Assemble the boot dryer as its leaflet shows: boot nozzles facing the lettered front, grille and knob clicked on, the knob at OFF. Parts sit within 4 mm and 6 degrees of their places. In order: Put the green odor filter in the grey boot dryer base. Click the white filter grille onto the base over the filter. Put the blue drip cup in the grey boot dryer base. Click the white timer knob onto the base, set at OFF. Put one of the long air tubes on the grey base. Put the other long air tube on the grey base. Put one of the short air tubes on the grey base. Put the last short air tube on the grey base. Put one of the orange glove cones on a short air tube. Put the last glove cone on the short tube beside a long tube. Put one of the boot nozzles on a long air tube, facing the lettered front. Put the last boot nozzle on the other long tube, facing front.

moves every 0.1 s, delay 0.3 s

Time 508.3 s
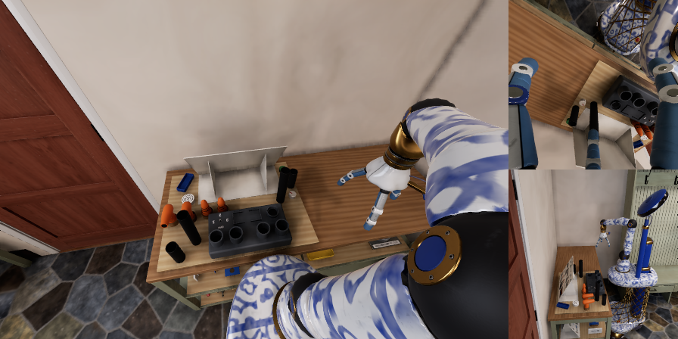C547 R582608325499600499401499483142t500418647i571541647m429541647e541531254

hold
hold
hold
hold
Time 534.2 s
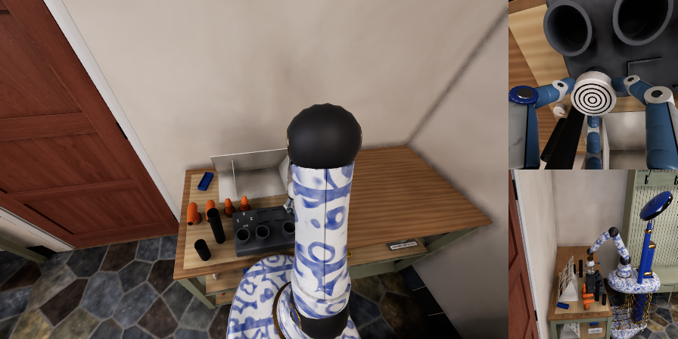C547 R549662354511599500415509551052t500466645i529517646m471517646e527539302

R500507500
R500506500
R500507500
R500508500
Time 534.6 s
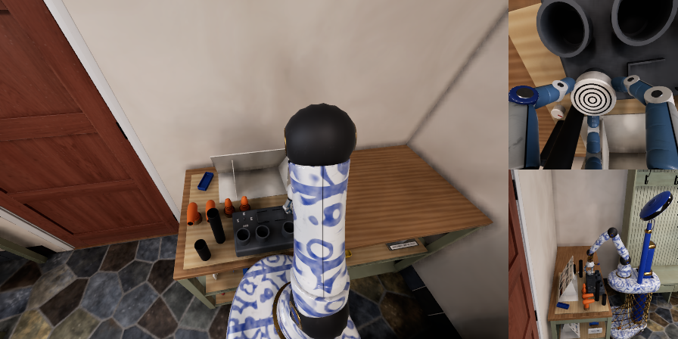C547 R548665355511599499415509551052t500466645i529517646m471517646e527540304

R500507500
R500504499i465479479m534479480
hold
hold
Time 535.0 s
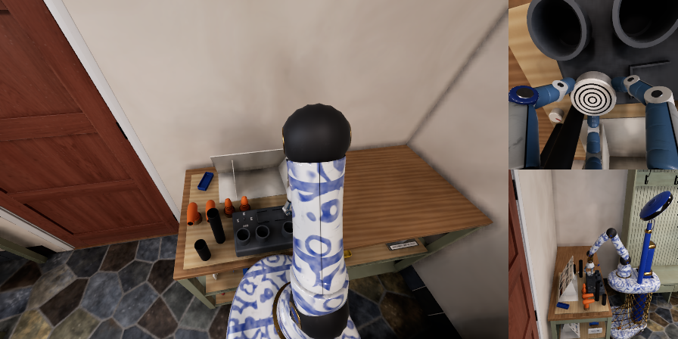C547 R548669355511599499415509552052t500466645i529517646m471517646e527542308

hold
R500504500
R500509500
R500510500
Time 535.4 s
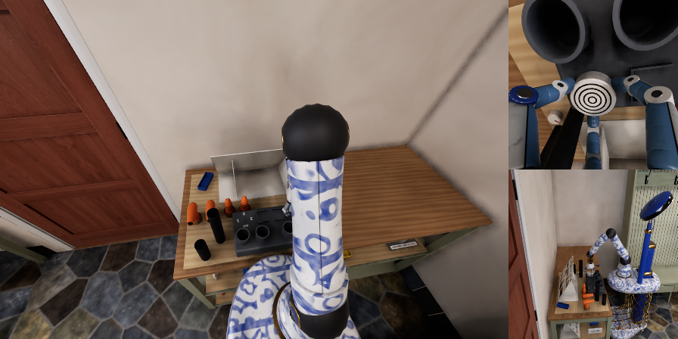C547 R548669355511599500415509551052t500466645i529517646m471517646e527542308

R500512500
R500512500
Ri465481481m535481481
R500506500
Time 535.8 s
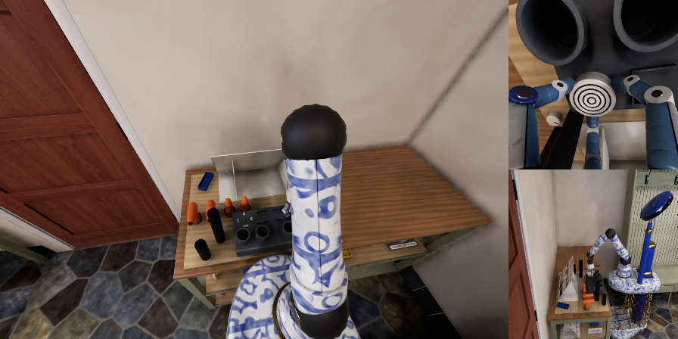C547 R548671355511599500415509551052t500466645i529516645m471516645e527543310

R500501500
R500498500
R500495499
R500494500
R500495500
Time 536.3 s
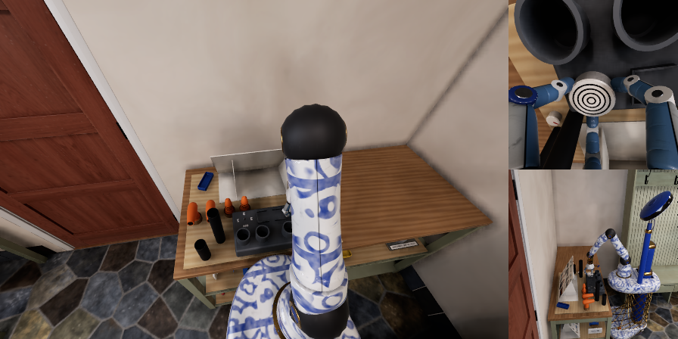C547 R548671355511599500415509551052t500465645i529516645m471515645e527543309

hold
hold
R500497500t500515495i481489492m519489492
R500499500t500500499i499500500m501500500
Rt500499500i501500500m499500500
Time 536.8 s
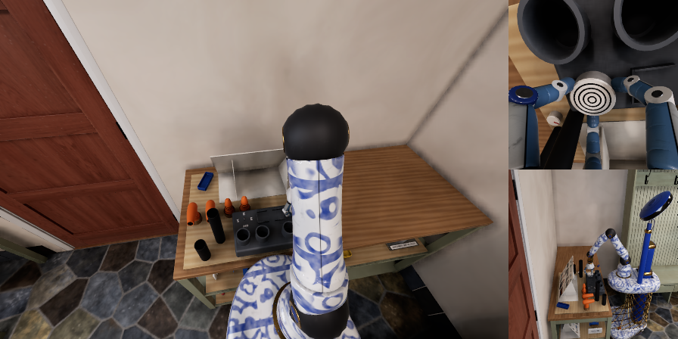C547 R548670354510599500415509552052t500466645i529517646m471516646e527542308

Rt500499500i501501500m499501500
Rt500499500i501501500m499501500
Rt500498500i501501500m498501500
Rt500494500i505503500m494503500
Rt500494500m495503500
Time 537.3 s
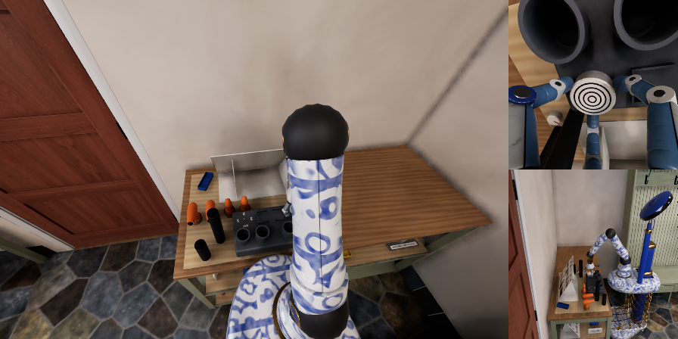C547 R548670355510599500415509551058t500463646i532518646m468518646e527542309

Rt500496500
Rt500499501
R500498500m499501501
R499487500
R497474500
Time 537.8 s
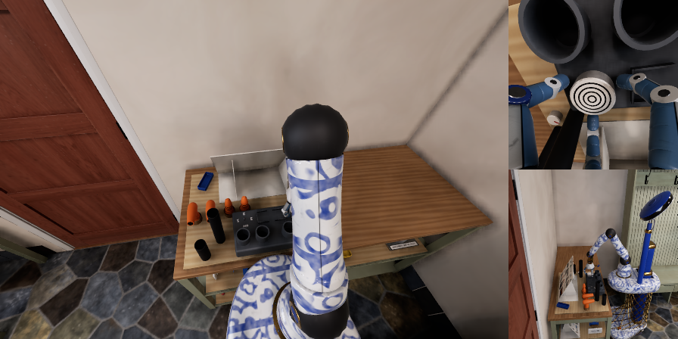C547 R548670355511599500415509551068t500457646i536521646m464520646e527542309

R488467503
R477464508
R468464511
R464466512
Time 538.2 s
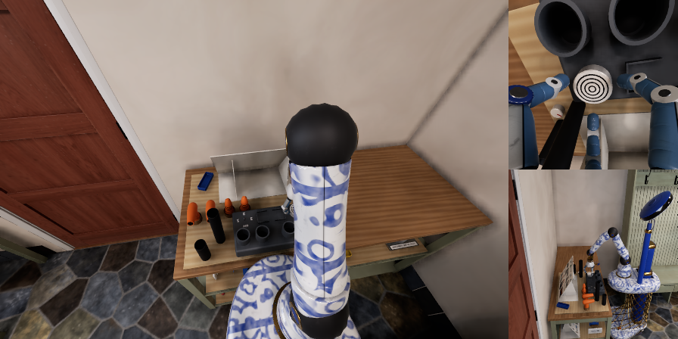C547 R546661355510599500415509552069t500457647i537521646m463521647e527538301

R461468513500499500500
R459469513500497500500
R459471512500493500500
R458472512501489500500
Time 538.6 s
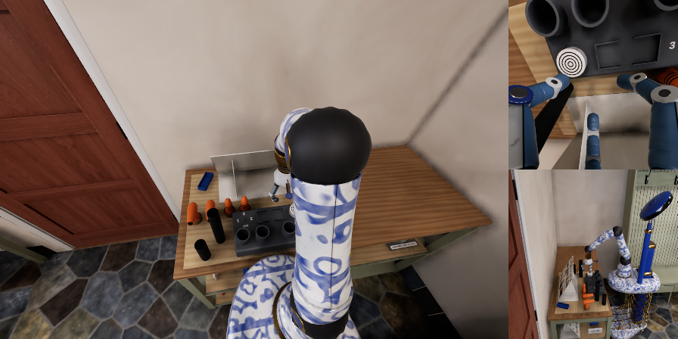C547 R533647360511599500415509551069t500457647i537521646m463521647e526536295

R457472512501487500500
R457473511501487500500
R457475512502486500500e486503501
R456475512502486500500
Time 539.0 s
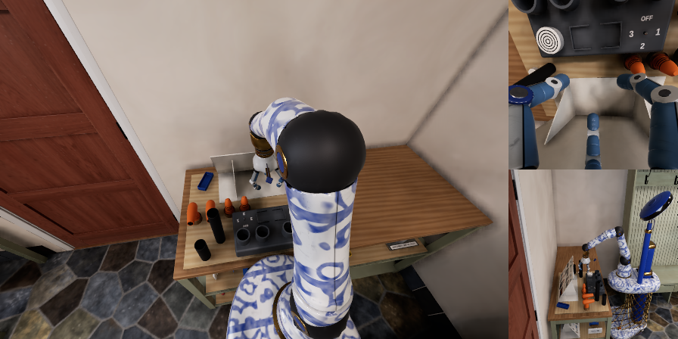C547 R514634365511599503409509540069t500457647i537521646m463521647e523536292

R455477512501486500500
R455479513501486500500
R454483515502487500500
R453486516502487501500
